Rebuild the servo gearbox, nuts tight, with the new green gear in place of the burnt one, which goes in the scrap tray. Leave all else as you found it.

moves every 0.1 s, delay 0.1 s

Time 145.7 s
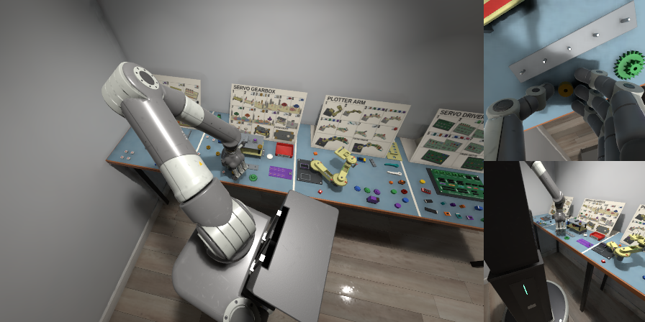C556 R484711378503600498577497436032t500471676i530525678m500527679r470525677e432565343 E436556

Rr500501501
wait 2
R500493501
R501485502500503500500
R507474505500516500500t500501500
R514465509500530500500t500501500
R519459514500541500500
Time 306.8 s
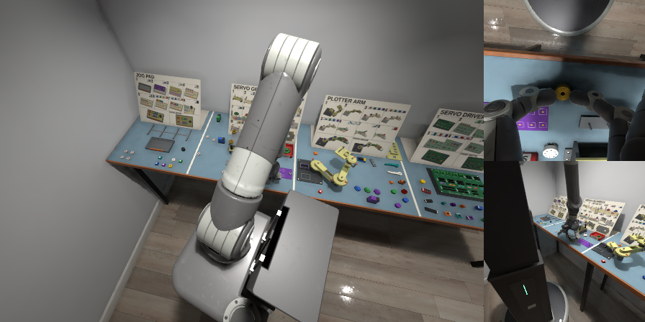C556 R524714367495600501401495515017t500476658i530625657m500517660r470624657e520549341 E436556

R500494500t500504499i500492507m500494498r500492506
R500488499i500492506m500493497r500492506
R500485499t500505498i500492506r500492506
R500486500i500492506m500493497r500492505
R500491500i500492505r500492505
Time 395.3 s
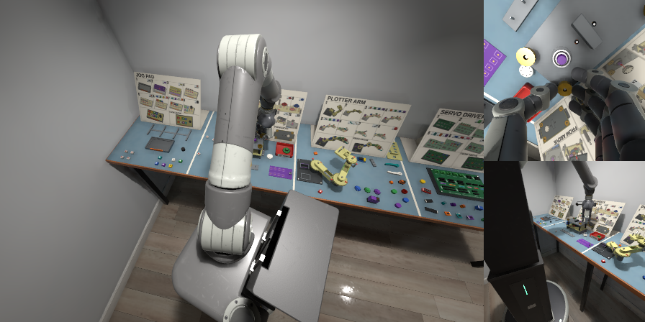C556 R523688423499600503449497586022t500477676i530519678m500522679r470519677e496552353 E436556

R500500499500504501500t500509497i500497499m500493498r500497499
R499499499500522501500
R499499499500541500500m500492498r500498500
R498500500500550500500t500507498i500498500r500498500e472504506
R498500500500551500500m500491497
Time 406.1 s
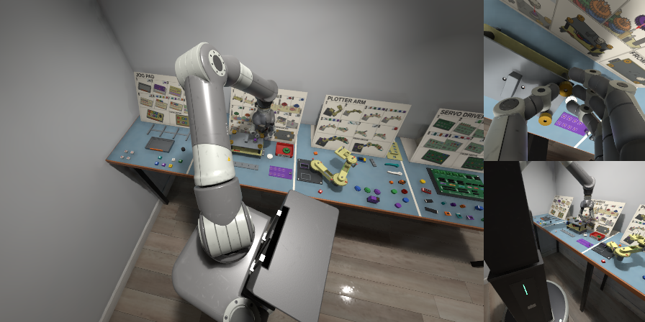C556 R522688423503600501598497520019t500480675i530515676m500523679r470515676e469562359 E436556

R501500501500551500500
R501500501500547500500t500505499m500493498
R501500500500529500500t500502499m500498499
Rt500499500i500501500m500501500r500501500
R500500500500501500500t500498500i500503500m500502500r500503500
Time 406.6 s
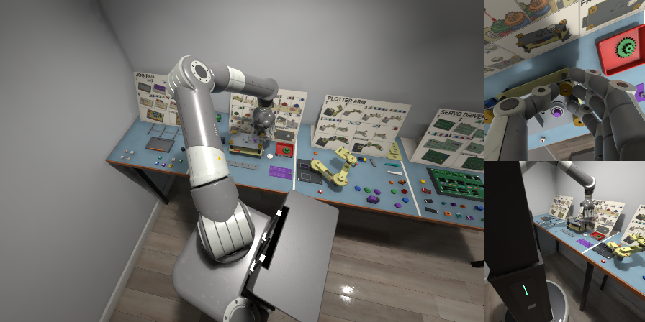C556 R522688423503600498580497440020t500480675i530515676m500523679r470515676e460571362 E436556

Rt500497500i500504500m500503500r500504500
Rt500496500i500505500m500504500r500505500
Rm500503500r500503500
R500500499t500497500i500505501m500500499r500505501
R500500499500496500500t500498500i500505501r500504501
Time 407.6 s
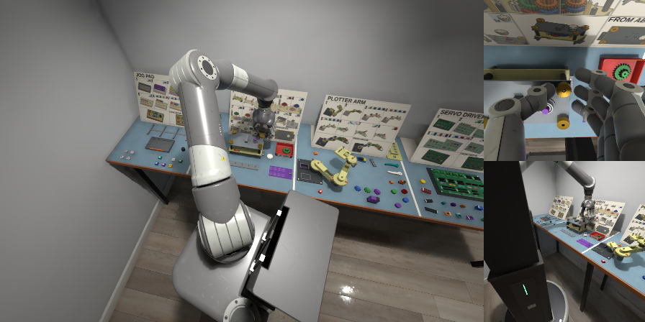C556 R523688423504600500599496488029t500473675i530524678m500526678r470525678e466565360 E436556

R499500500500449500500
R500500500500449500500
R500500499500449500500t500499500
R500500499500450500500
R500500500500450500500
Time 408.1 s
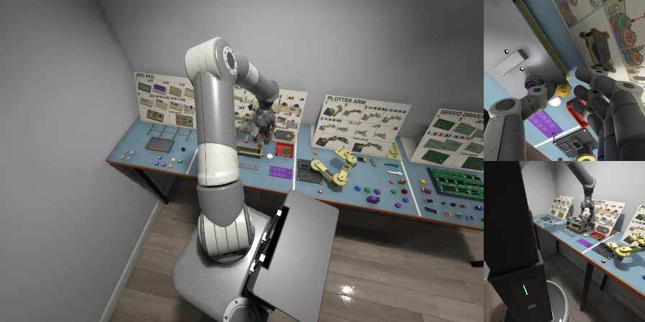C556 R523688423502600503565496576029t500473676i530525678m500525678r470525678e479557356 E436556

R501500500500449500500
R500500500500449500500t500504500i500496500m500496500r500496500
R501500499500449500500m500495500r500495500
R501500498500453500500t500505500i500495500
R501500498500471500500t500505500i500495500m500495500r500495500
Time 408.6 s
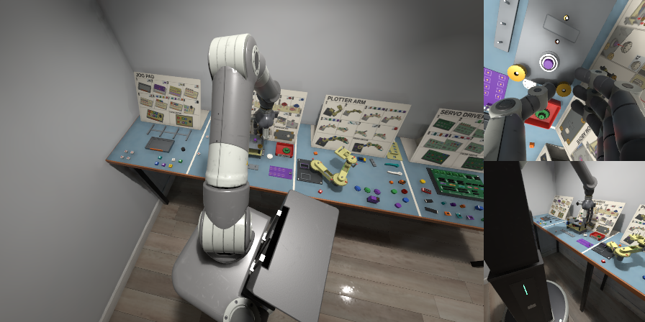C556 R523688423499600503472496596025t500475676i530522678m500523678r470522678e492553354 E436556

R500500499t500505500i500495500m500499500r500496500
Rt500501500i500500499r500500499
Rt500504498i500500499m500496498r500499499
R499500500500504500500t500507497i500499499m500494498r500498499
R499500500500522500500t500508496i500497499m500493497
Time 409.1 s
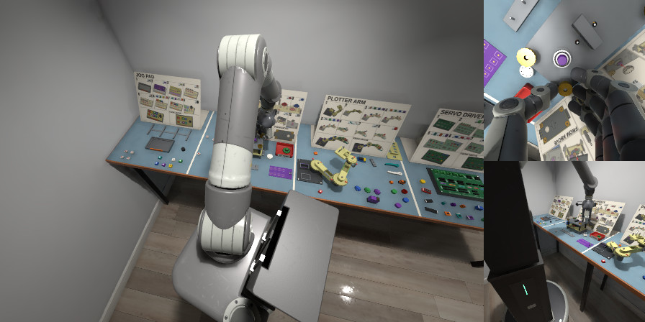C556 R523688422498600503449496586022t500478676i530518677m500523679r470518677e496553353 E436556

R499500499500541500500t500508497m500493498r500497499
R498500500500550500500
R498500500500551500500m500492498e471506506
R499500501500551500500i500499500
R499500501500551500500
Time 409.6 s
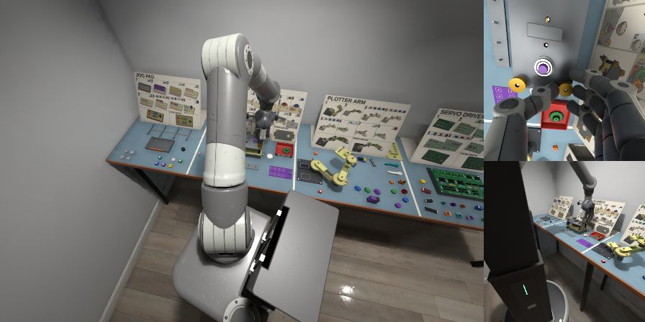C556 R523688422500600503519497598020t500480675i530516676m500523678r470515676e485554355 E436556

R499500501500551500500
R499500501500551499500
R500500501500551499500
R500500502500551500500
R500500501500551500500
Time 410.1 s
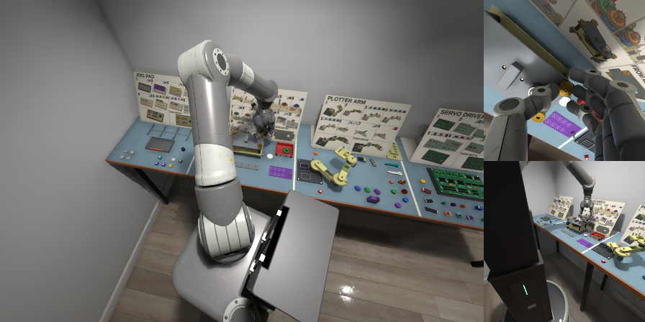C556 R522688423503600501592496538019t500480675i530515676m500523678r470515676e471561358 E436556

R501500501500551500500
R501500501500551500500
R501500501500547500500t500505498m500494498
R501500500500528500500t500502499m500498499
R500500500500509499500t500499500i500501500m500501500r500501500
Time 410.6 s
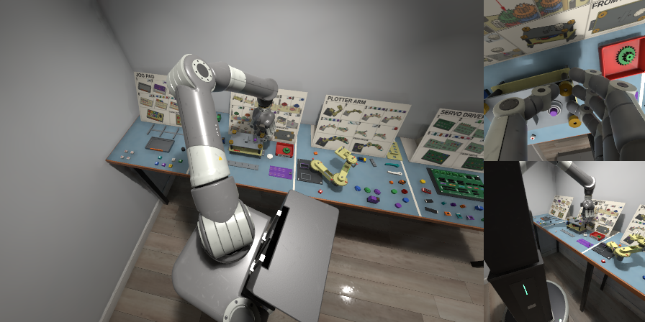C556 R522688423503600498584497446019t500480675i530515676m500523678r470515676e461571362 E436556

Rt500498500i500503500m500502500r500503500
R500500500500500500500t500497500i500504500m500503500r500504500
Rt500496500i500504500m500504500r500504500
Rm500502500
Rt500497500i500504501m500499500r500504501
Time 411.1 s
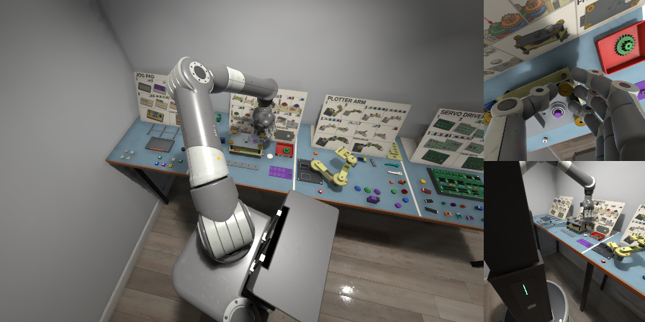C556 R522688423503600498579496439026t500477675i530518676m500526678r470518676e460572362 E436556

R500500499500496500500i500505501r500504501
R501500499500478500500t500498501r500504502
R502500499500459500500t500498501i500503501r500503501
R502499498500450500500i500502501r500502501
R501500499500449500500
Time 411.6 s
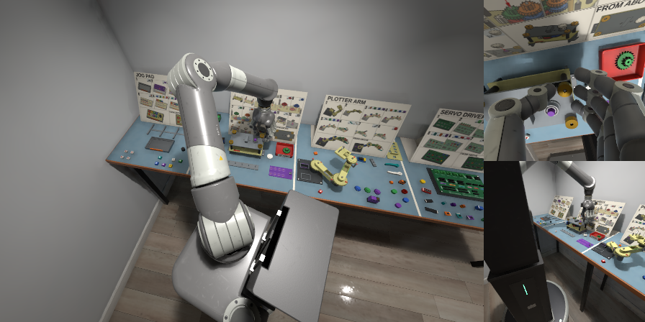C556 R523688423503600499595496468028t500474675i530524677m500525678r470523678e463568361 E436556

R500500500500449500500r500501500
R499500500500449500500
R500500499500449500500
R500500499500449500500
R500500499500449500500t500499500
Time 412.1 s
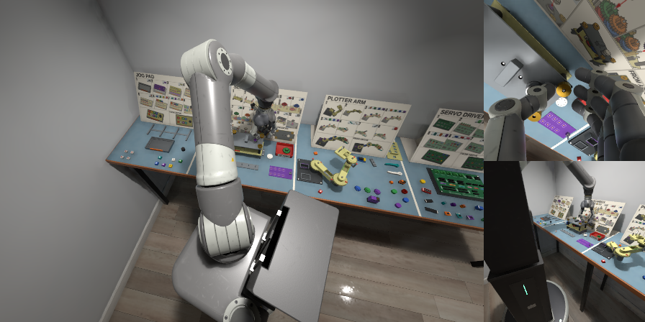C556 R523688423503600502579496562029t500473676i530525678m500525678r470525678e476558357 E436556

R500500500500449500500
R500500500500449500500
R500500500500450500500t500504500i500496500m500495500r500496500
R501500499500450500500i500495500m500494500r500495500
R501500498500453500500t500504500i500495500m500494500
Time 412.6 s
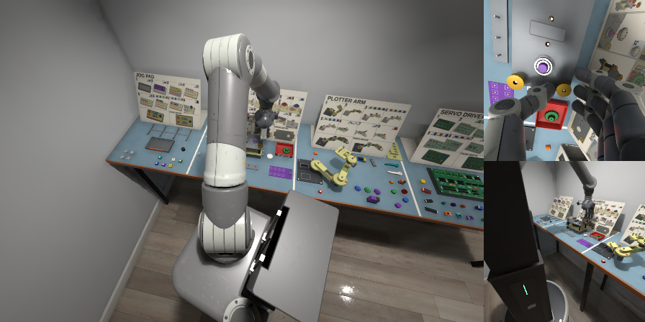C556 R523688423500600504492496600028t500473676i530524678m500524678r470524678e489554354 E436556

R501500499500471500500t500504500i500495500m500495500r500495500
R500500499500490500500t500504500i500496500m500499499r500496500
Rt500501500i500499500m500497499r500499500
Rt500504498i500499499m500494498r500499499
R500500499500504500500t500507497i500498498m500492497r500498498
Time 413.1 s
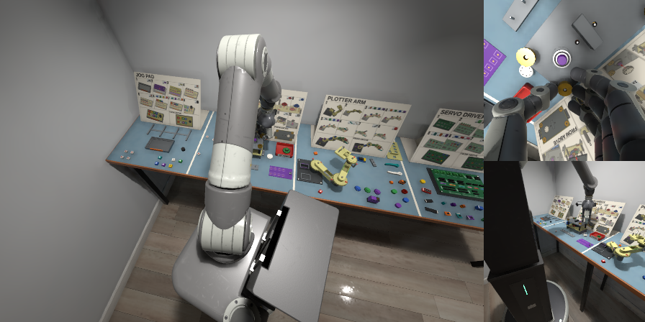C556 R523688422499600503448496586022t500478676i530517678m500523679r470518678e496552353 E436556

R499500499500523500500t500510496i500496498m500490497r500496498
R499500499500543500500
R499500500500551500500m500489497
R498500500500552500500i500498500
R498500500500552500500r500499500
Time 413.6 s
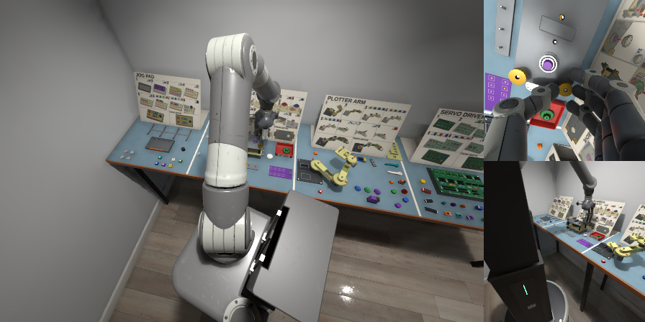C556 R523688422500600504500496600019t500480675i530514676m500522679r470515676e488553354 E436556

R499500501500552500500e471510507
R499500501500552500500m500488496
R499500501500552500500
R500500501500553500500
R500501500500553500500
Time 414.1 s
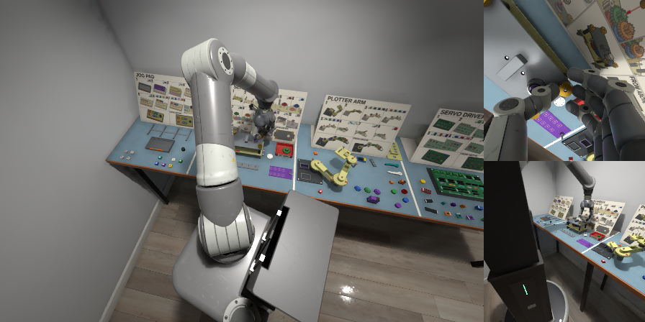C556 R522688423503600502585497553019t500480674i530513676m500522679r470514676e474559358 E436556

R500501500500552500500
R500502501500552500500
R500502501500552500500t500505499m500489497
R500502500499549500500t500500501i500502501m500492498r500502501
R500503500499530500500t500498501i500503501m500493498r500503501
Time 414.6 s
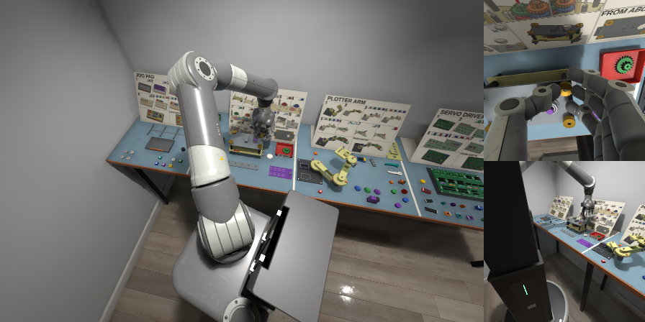C556 R522687423503600499590497457015t500483674i530513676m500521678r470514676e462569361 E436556

R499504500500510500500
hold
hold
R500500500500500500500
hold
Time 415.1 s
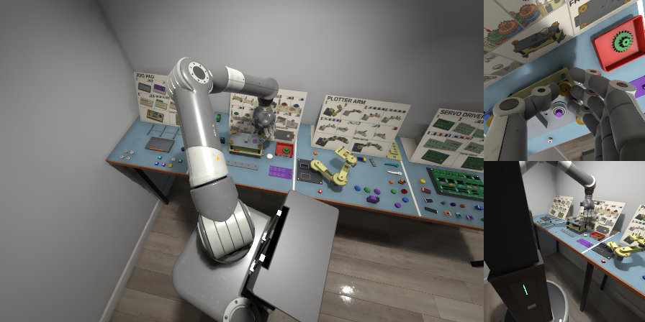C556 R523687424503600498575497433016t500481674i530515677m500520678r470516677e459572363 E436556

R499501500t500501500m500495499
hold
hold
R500500500500500500500
hold
hold
hold
R500500500
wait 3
Rm500496499
Rm500499500
Rt500499500m500501500
Rt500498500i500502500m500502500r500502500
Rt500496500i500504500m500503500r500504500
Rt500495500i500505500m500504500r500505500
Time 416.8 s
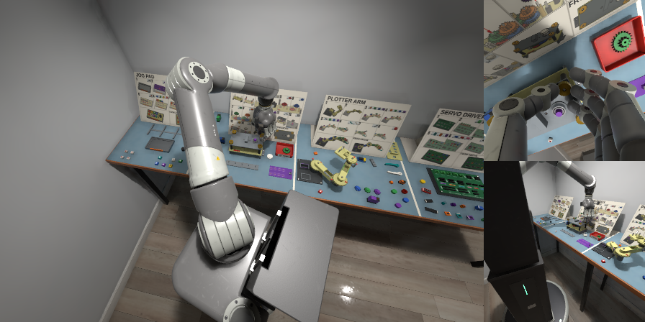C556 R523687423503600498574497433017t500480675i530516677m500520678r470517677e459572362 E436556

Rt500495501i500507501m500506500r500506501
Rt500496501i500506501m500504500r500505501
Rt500497501i500505501r500504501
hold
Rt500498500i500502500r500502500
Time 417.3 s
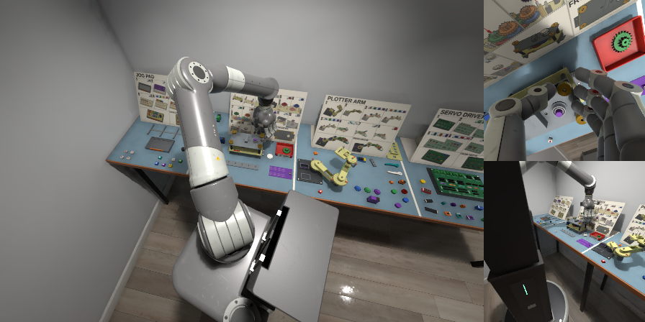C556 R523687423503600498574497433028t500474676i530524678m500526678r470524678e459572362 E436556

R499496499500498500500t500498500
R497490497499495500500i500501500
R495487487499480500500
R495488474500461500500
R494492467500451500500
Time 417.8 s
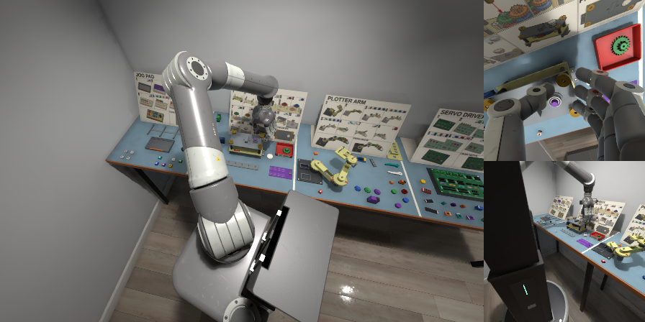C556 R522683419503600499588496452030t500472676i530526678m500526678r470526678e459567359 E436556

R493499465500449500500
R494506471499456500500
R496510479499468500500
R498513489499482500500
R499513496t500502500i500498500m500497499r500498500
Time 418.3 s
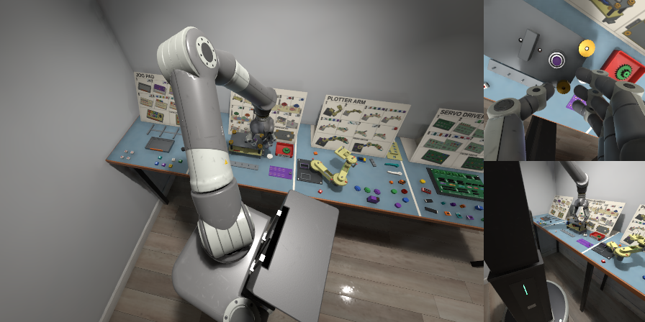C556 R519685404503600502596496528030t500472676i530526678m500526678r470526678e467550349 E436556

R500509499500499500500t500505500i500495500m500494499r500496500
R500503500500500500500m500494500
Rt500504500i500495500r500496500
Rt500504500i500495500m500501500r500496500
Rt500504500r500496500
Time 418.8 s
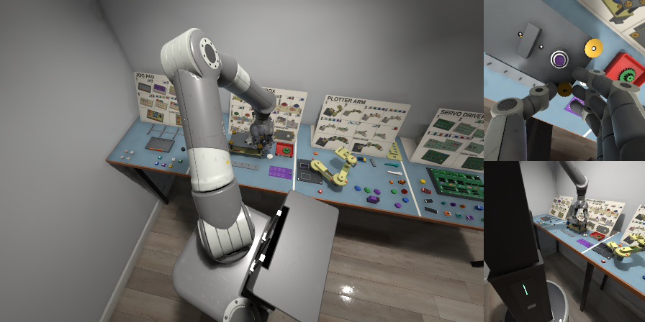C556 R519688404504600501595496531022t500477676i530520678m500522679r470521678e468551350 E436556

Rt500499500i500499500m500498499r500499500
Rt500502499i500500499m500495499
Rt500505498i500498499m500493498r500499499
Rt500509497i500497499m500492498r500497499
Ri500497499m500493498
Ri500497499m500492498
Rr500498499
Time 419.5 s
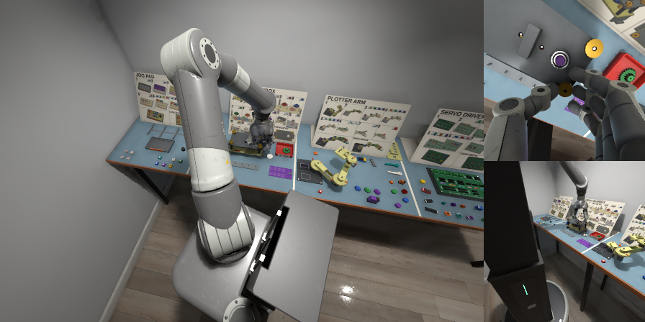C556 R519688404503600501595496530020t500479675i530515677m500522678r470517677e468551350 E436556

hold
Rm500491498r500499500
R500500500500501500500
R500500501500518500500
R500500501500539500500
R500500501500548500500
R501500501500551500500
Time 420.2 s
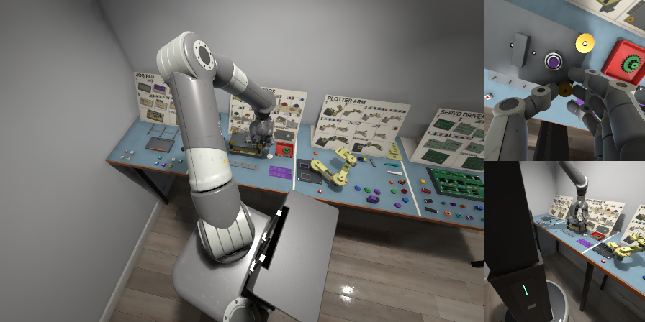C556 R519688404504600500600496502019t500479675i530514676m500522679r470515677e463554351 E436556

R501500501500551500500
R501500501500551500500
R501500501500551500500
R501500500500551500500
R502500500500551500500
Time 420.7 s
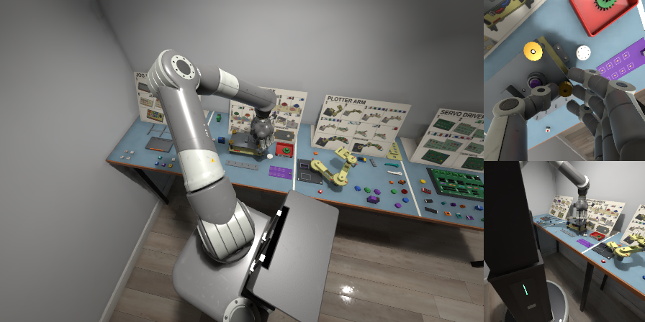C556 R519688405502600497557496418020t500479675i530514676m500522679r470515677e452566355 E436556

R502500500500551500500
R501500500500551500500
R501500499500550500500
R501500499500550500500
R501500499500550500500i500499500
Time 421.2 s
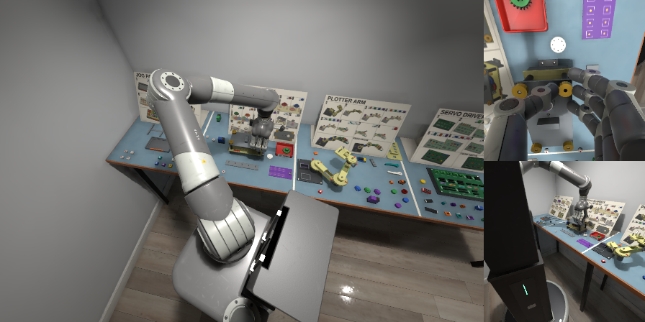C556 R519688405499600497462497407020t500479675i530514676m500522679r470515677e443579359 E436556

R501500499500534500500t500503499m500497499
Rt500499500i500501500m500501500
Rt500498500i500503500m500502500r500502500
R500500499500500500500t500497500i500504500m500503500r500504500
Rt500496500i500505500m500504500r500505500
